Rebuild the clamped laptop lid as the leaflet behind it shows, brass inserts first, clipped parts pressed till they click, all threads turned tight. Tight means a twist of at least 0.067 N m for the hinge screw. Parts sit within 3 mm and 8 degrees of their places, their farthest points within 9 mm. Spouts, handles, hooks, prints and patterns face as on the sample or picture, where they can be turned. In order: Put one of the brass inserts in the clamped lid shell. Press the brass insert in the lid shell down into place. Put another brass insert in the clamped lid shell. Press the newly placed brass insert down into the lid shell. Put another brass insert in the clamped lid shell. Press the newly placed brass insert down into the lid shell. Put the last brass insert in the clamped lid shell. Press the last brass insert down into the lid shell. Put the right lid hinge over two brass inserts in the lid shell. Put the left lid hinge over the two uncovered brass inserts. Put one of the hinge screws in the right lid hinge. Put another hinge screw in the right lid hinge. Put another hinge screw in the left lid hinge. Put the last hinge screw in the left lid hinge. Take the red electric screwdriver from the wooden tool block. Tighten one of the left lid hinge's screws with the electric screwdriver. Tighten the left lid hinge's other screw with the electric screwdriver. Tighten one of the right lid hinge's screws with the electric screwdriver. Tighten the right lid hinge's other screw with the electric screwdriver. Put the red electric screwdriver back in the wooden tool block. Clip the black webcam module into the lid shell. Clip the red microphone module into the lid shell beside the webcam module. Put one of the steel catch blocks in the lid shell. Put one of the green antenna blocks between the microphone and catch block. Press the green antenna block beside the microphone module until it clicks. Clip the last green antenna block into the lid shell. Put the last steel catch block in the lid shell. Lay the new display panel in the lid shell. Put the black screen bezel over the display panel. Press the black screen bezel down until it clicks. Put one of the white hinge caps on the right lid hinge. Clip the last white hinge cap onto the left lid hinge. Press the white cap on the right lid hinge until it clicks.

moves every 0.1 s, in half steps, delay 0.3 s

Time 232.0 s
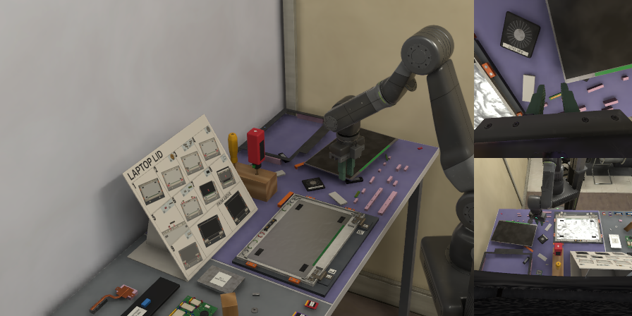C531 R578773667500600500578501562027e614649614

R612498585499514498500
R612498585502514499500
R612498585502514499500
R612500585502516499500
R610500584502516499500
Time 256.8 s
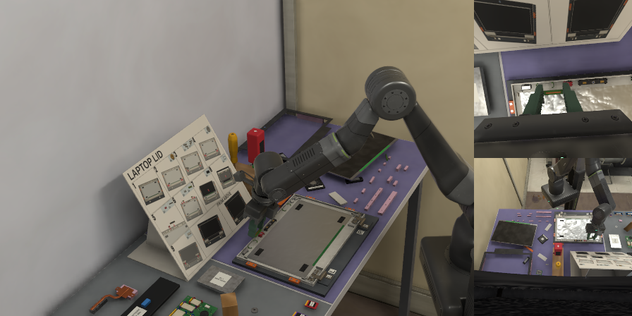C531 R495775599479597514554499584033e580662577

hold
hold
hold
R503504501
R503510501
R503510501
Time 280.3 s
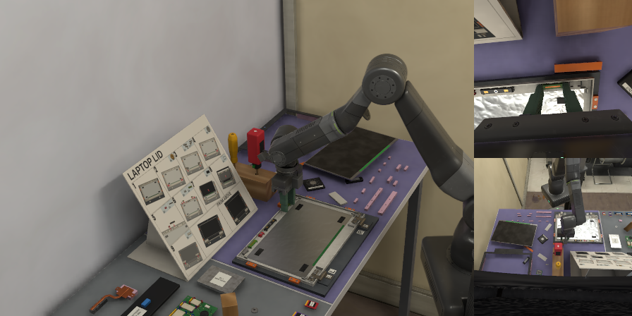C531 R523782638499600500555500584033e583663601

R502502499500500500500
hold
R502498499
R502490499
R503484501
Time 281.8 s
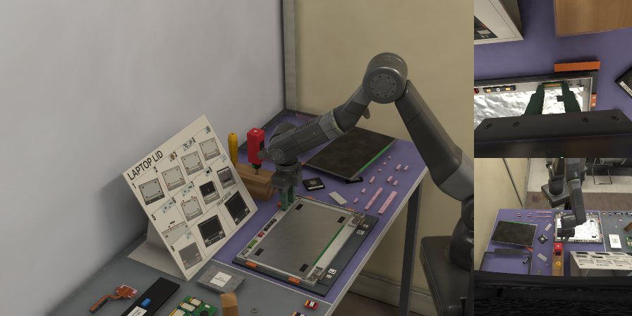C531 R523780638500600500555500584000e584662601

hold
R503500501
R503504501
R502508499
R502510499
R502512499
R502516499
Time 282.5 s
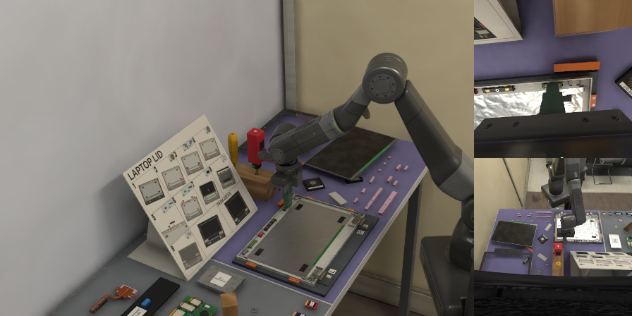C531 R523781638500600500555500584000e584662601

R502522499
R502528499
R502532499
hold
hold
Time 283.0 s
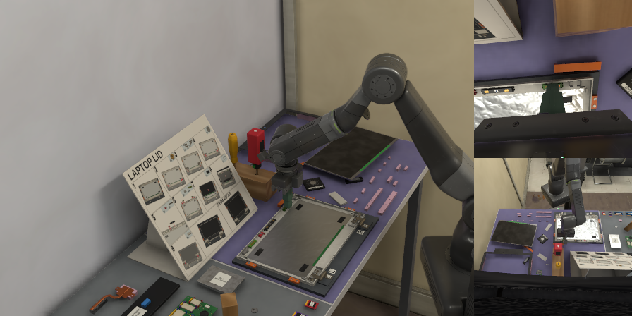C531 R523781638499600501554500584000e583662601

R502516499
R503500501
R502476506498496501500
R505454511499492503518
R511458530499480507500
R513476551498464512500
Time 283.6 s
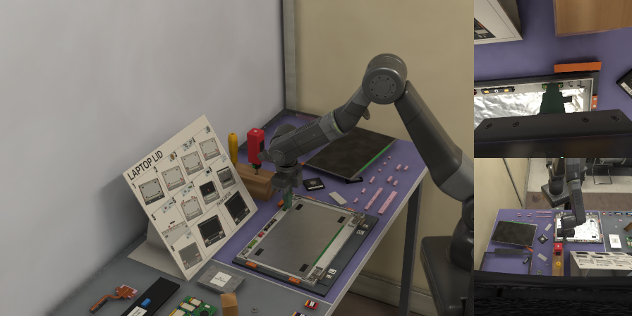C531 R523781638500600500554500584000e584662601

R515492572497452514500
R517496580496446515500
R513498581494442518500
R505498578495440519500
R496500571496440517500
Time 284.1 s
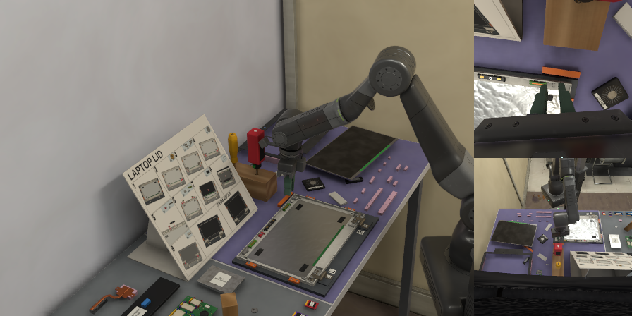C531 R526774651491600497527506596018e590660609

R487500566496440517500
R474500561497440519500
R465498556497442519500
R452498551496442517500
R443500544496442517500
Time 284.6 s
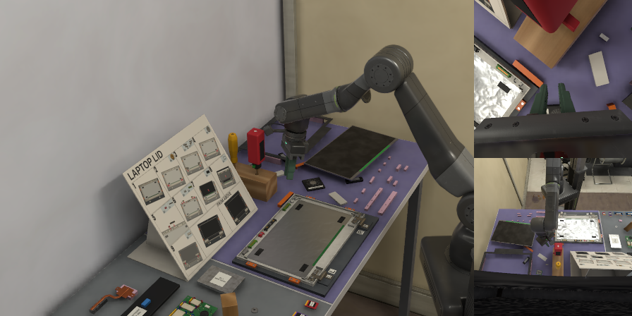C531 R525774671481597484471510595018e589667624

R431500538496444517500
R426500532496446517500
R436508523497456514500
R452516514498470512500
R472522506499484507500
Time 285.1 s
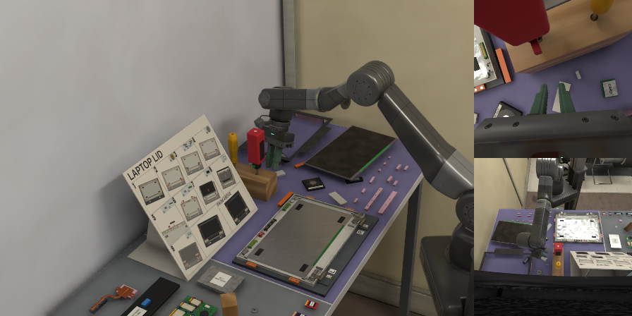C531 R509774684479593469425505566018e578688637

R490524502500494504500
R500516500501498502500
hold
R501498497
hold
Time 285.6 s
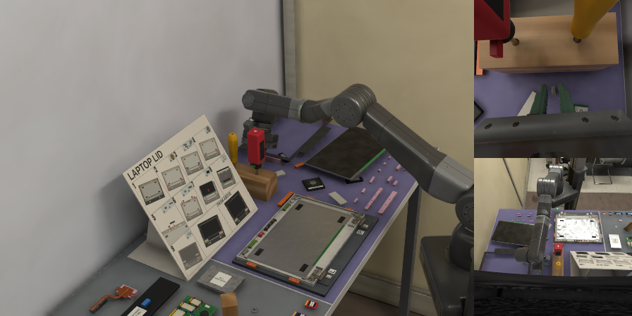C531 R500779687479591463413500549018e572700642

hold
hold
R501496497
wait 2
R503498497
hold
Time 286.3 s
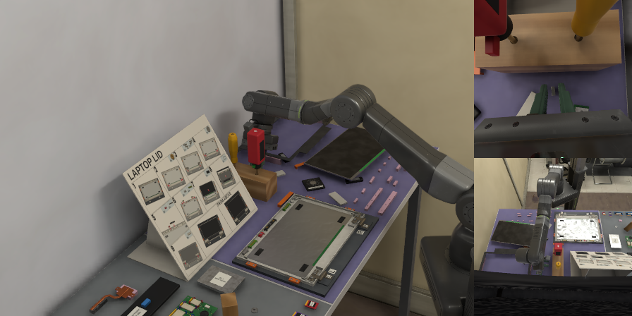C531 R500779687479591463413500549018e572700641

hold
R501508497
R503516497
R504520498
R504514498
R502508499
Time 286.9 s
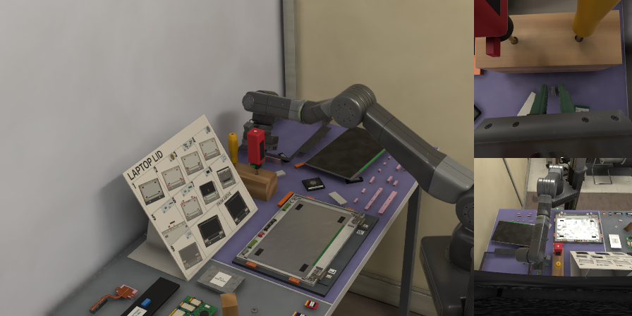C531 R500781687479591463413500549018e572701641

hold
hold
R503498497500498500497
hold
R501498497500500500500
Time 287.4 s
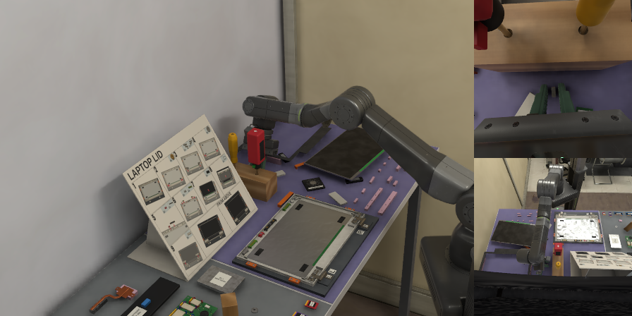C531 R500784687479591463413500549018e572702642

hold
hold
hold
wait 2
R502498499500500500497
hold
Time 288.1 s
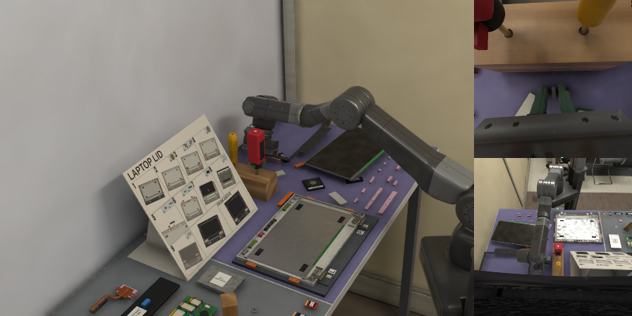C531 R500784687480591463413500548016e572702642

R502498499500500500497
hold
R503498497500500500497
hold
hold
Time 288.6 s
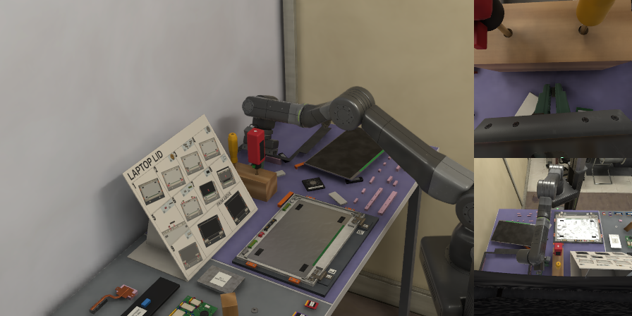C531 R500784687480591463413500548008e572702642

hold
R502482499
R502464499501500502508
R507448495
R516446491
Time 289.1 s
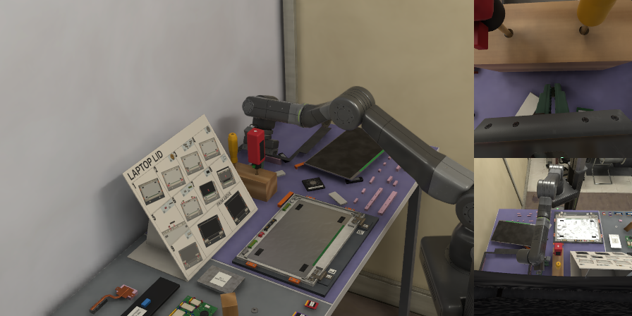C531 R500783687480591463413501548006e572702642

R536460482
R559480470499502498500
R584492453
R601496435500504500500
R596496413
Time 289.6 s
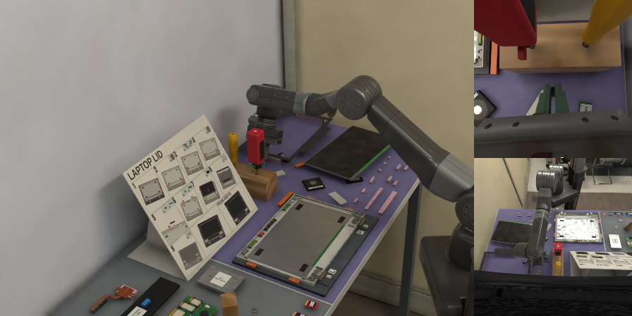C531 R507773683479591463413500549006e578688638

R575496396500504500500
R543500388499504498500
R518500390499504498500
R499506411499504498500
R494512440
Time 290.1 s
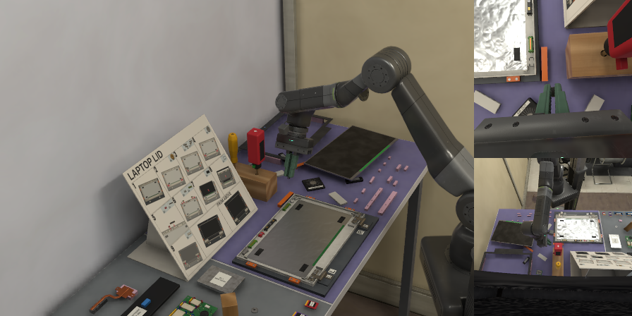C531 R528772660477590464415499553006e592665624

R495522467
R498526486
R500518496
R502506499
hold
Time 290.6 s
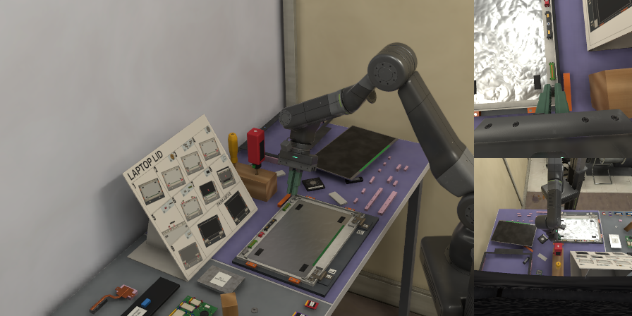C531 R527777646477591464416500554006e591662617

hold
R502504499
R502508499
R502508499
R502506499
hold
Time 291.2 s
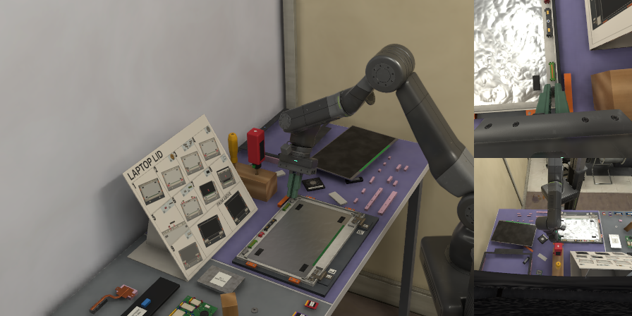C531 R527778646477591464416500554006e590663617

hold
hold
R501498502
R501500502500500500510
R502500499500500500507
hold
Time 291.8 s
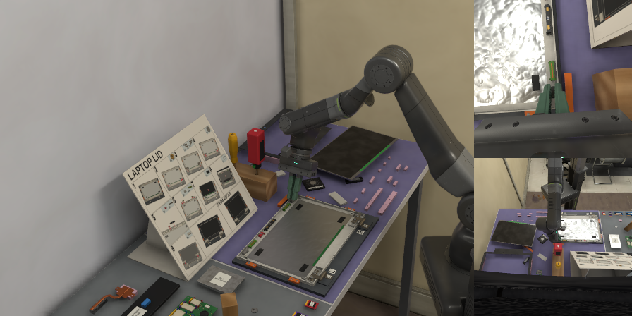C531 R527780646477591464416500554006e590664618

hold
hold
hold
hold
hold
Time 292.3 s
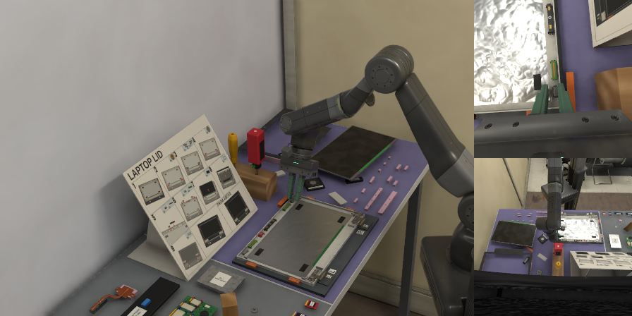C531 R528780646478591464416501554012e590664618

hold
R498488501
R502474499501500502514
R516454497
R533442497
R556430493
R575426492
R577430491
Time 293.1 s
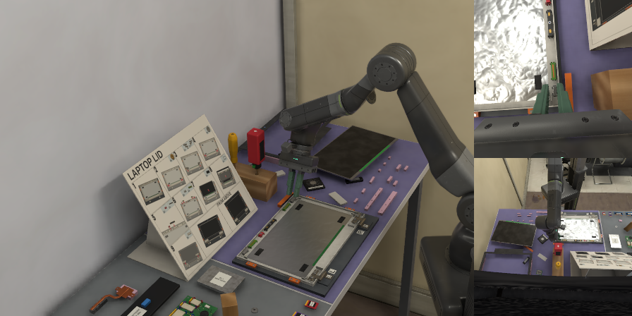C531 R529773645477590464416501554025e595659615

R567440493500500500500
R548458495
R531474496
R514488496
hold
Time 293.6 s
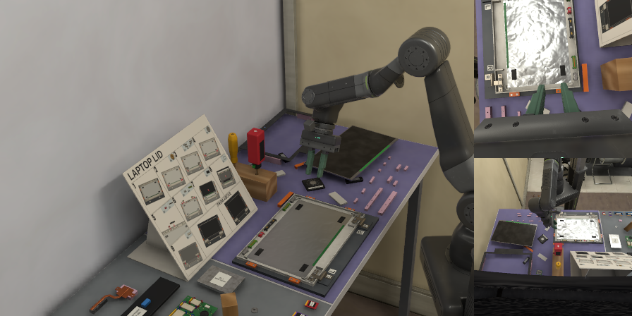C531 R547755644477590464416500554026e612648607

hold
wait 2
R503500501
R503502503502504499500
R507504510503510497500
R512508517505514496500
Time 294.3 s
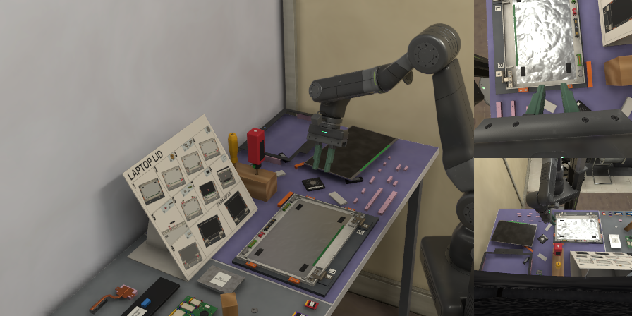C531 R549753643477590464416500554026e614647607

R515514524504520494500
R520518531506528493500
R525522537507534491500
R529522542509538490500
R532526549509544492500
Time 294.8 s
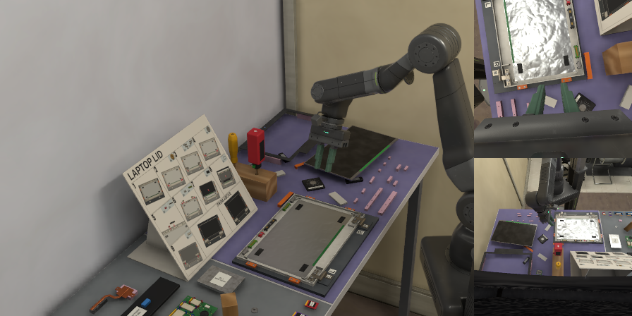C531 R551756648476592470424502565026e614647608

R537526556512548493500
R543526560512552493500
R546526561512556493500
R551526563513560494500
R554524564514562498500
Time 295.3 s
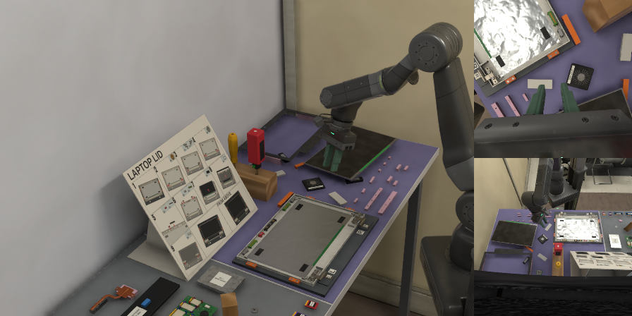C531 R560763661476596488456500590026e616647610

R558522564514564503500
R560518564514566507500
R559516562515566511500
R559512555515564515500
R557508552512562519500
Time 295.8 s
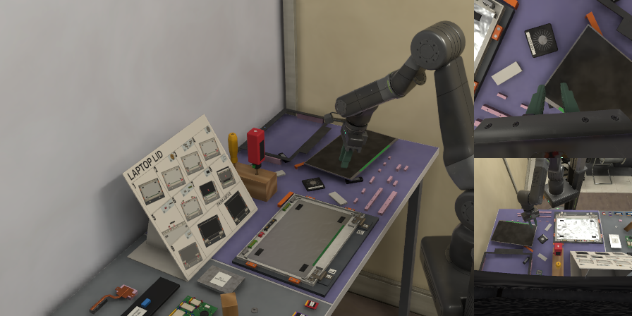C531 R574770679477597512512490599026e619648614

R557506547512562523500
R552504541512560528500
R546500532510556533500
R541496526507552536500
R539496520504550540500
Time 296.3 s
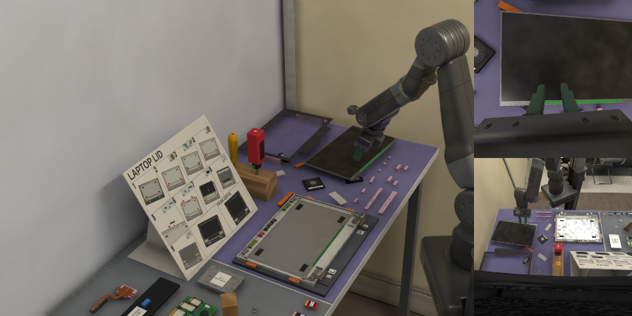C531 R589773693476589538567487573026e622648617

R534494514500546541500
R529492507498542542500
R523492499496538545500
R518492490493534549500
R512490488490532548500
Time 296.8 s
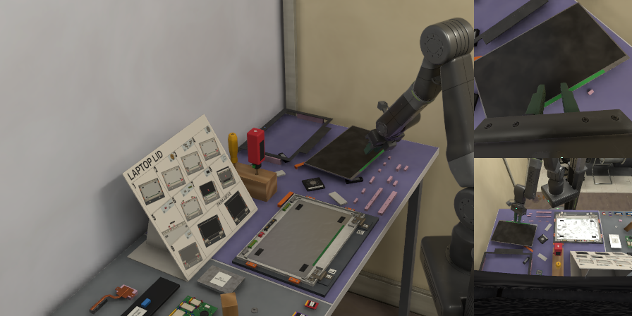C531 R599772699468578554593514534026e626648620

R510490483487528547500
R507488480485524546500
R503488477484522544500
R501488476483520542500
R500490474482516538500
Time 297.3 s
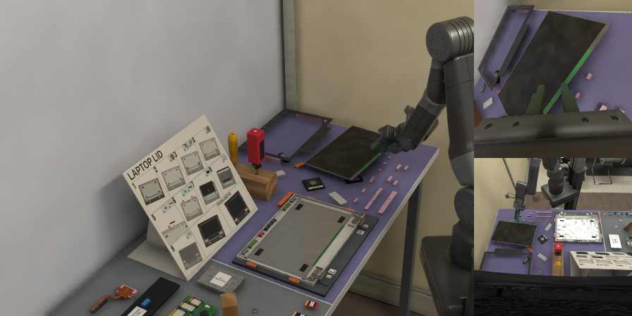C531 R602770696454566559583555504026e631648623

R500490474483514536500
R499490477483512531500
R497490477486510528500
R498490479487508525500
R499492483489506520500
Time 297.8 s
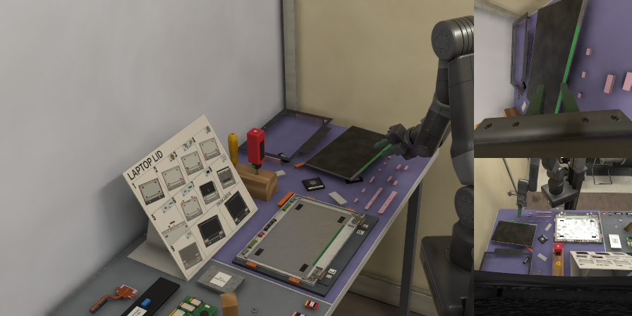C531 R602767689440556558555581479026e634649625

R499494487491504515500
R500496489493502509500
R499496494496500506500
hold
hold
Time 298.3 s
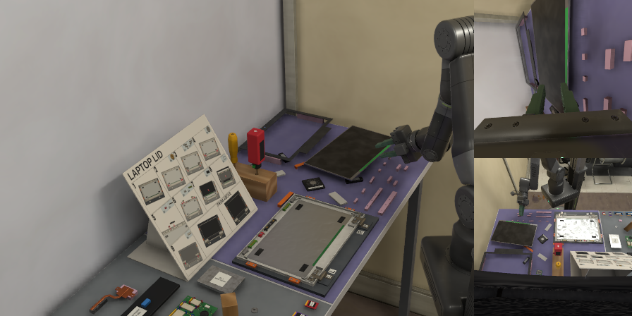C531 R602765685434551556539586468026e635649625

hold
R501500497
R502502499
R501508513
R502518530
R501534548
R498542557
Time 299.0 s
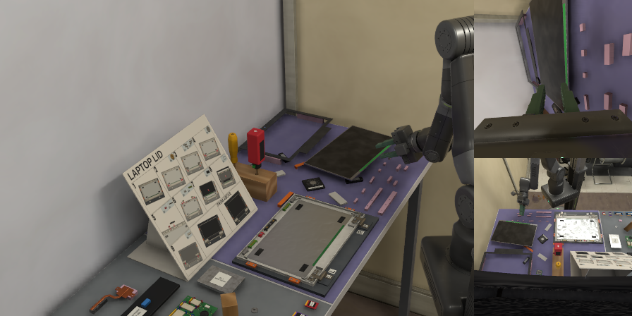C531 R602766686434550556538587468026e636649627

R491536550
R481524532
R480512519
R484502513503502503494
R487482510508502509500
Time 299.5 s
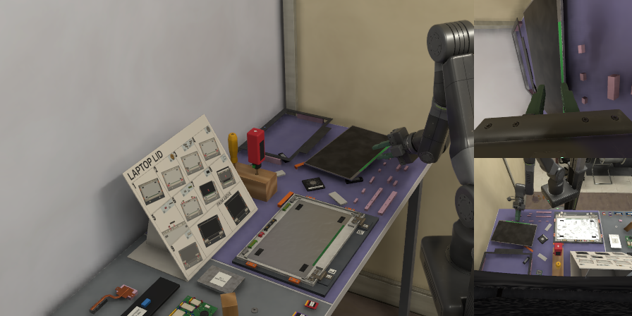C531 R600774698433550555538587468026e633658641

R491462504513500514486
R494456502513500516500
R496464502513500514500
R498478501508500509500
R500492500
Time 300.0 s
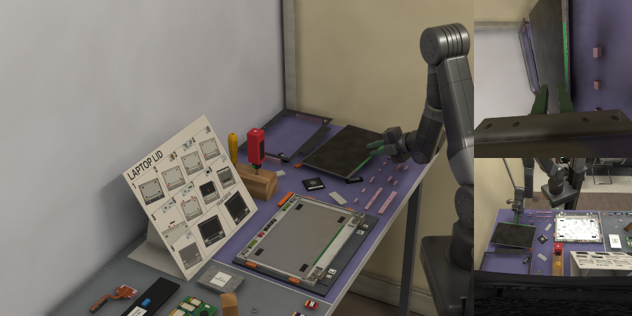C531 R597770701430541559532591474012e632659641

hold
R499498498500500500488
R501498497
hold
hold
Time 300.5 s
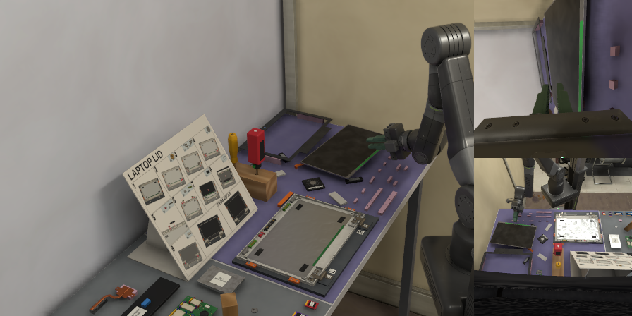C531 R596767702428534561526594478012e632659642

hold
hold
hold
hold
hold
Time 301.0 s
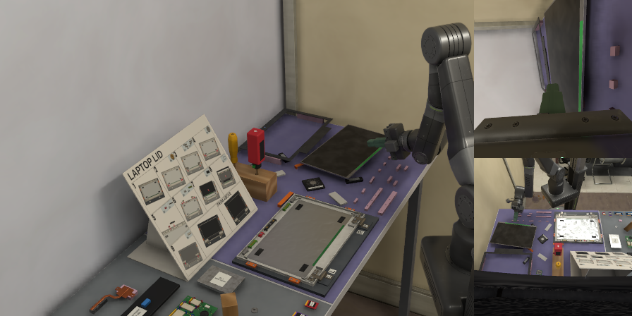C531 R596767701428535561526594478000e632659642

hold
R499500498
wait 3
R503500486498500496526
R505502472495500493500
R508506449490498487500
R514510435486498482500
R512506442487500486500
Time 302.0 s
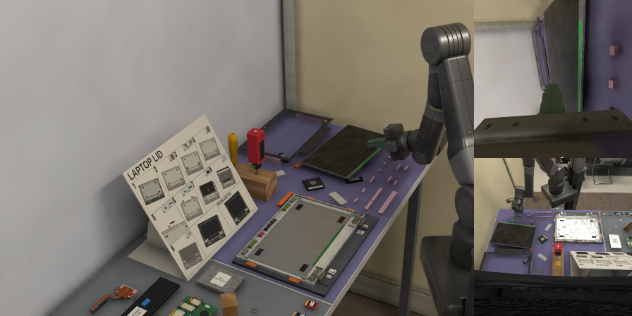C531 R596767700429536560528593477000e632657640

R507504460492500491500
R503502481
hold
hold
hold
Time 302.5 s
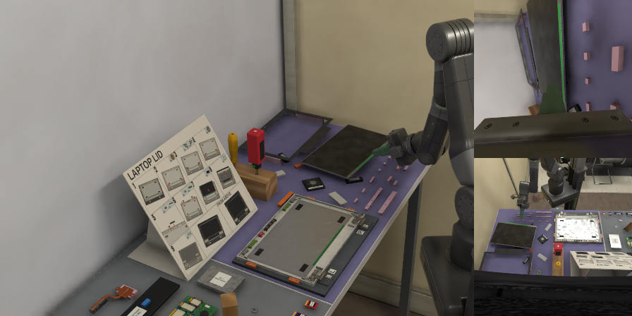C531 R598769687434550556539587468019e632652631

hold
R500508511
R502518525
R504530546
R503536558498500501500
R493534551
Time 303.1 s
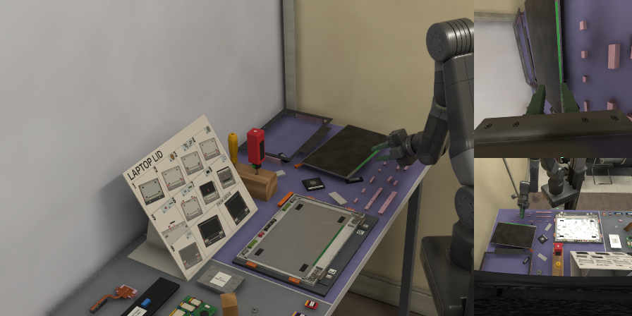C531 R598770689433550556539587468026e632654634

R485526535
R479516522
R482508514502500499494
R489490509503500503500
R493472505505500507500
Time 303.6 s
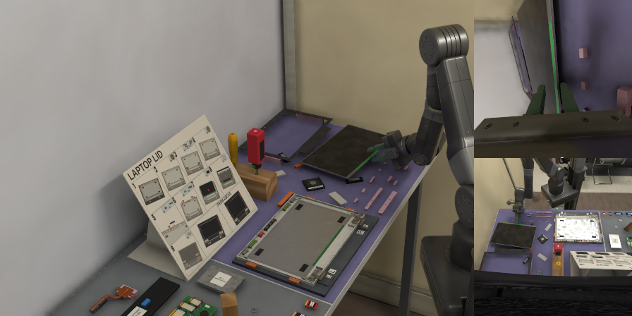C531 R597779701433550555538586468026e629662645

R495458504509500511500
R496454502512500512492
R496458502513500514500
R498466501510500513500
R499480498506500508500
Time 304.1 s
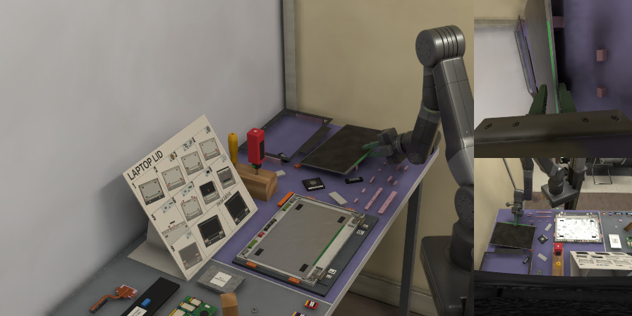C531 R594773704431544557533590472012e630660643

hold
R501498497
R502498499501500502487
hold
R501498497
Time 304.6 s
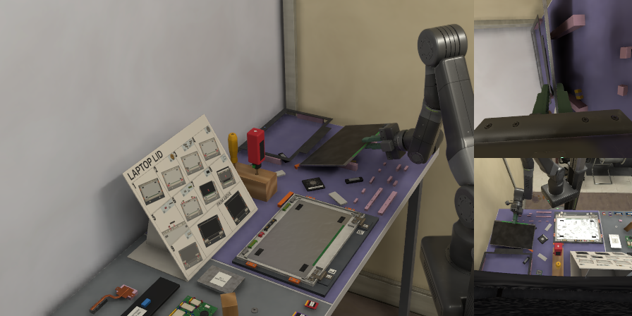C531 R593768704428535560527594478013e630660643

hold
hold
hold
hold
hold
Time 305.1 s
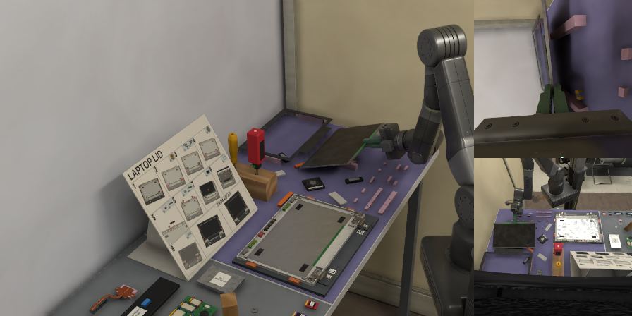C531 R593768704428534560526594479004e630661644

hold
R502496495
hold
R503498497
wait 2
R503482497
R500468496
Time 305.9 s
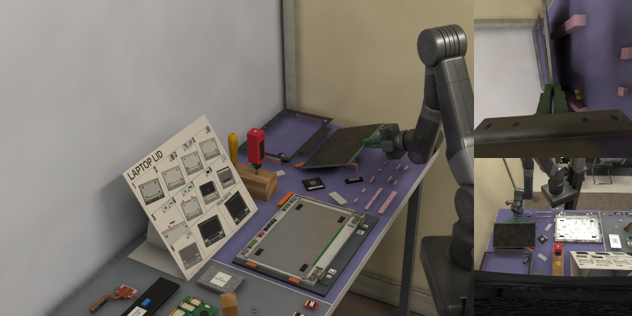C531 R593768704427534560527594479004e630661644

R499454492
R493454483
R483466460504498505500
R472484434504496505500
R462496416503496503500
